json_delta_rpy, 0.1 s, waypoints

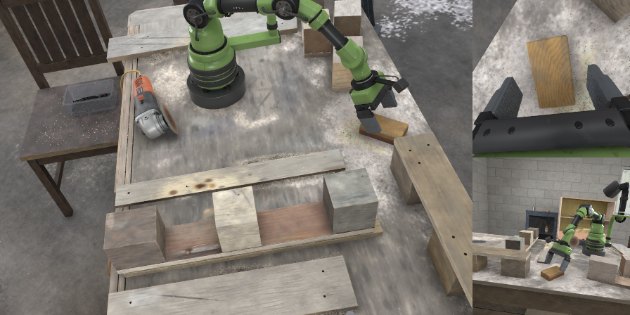R 282 411 57, 30 36 -88, 76 -65 0, 94. Camera 1136 49 921, -68 -2 -74, 11 99 -13

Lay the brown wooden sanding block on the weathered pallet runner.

{"arm": {"position": {"x": 0.0, "y": 0.0, "z": -28.0}, "rotation": {"roll": 0.7, "pitch": -0.1, "yaw": 0.4}}}
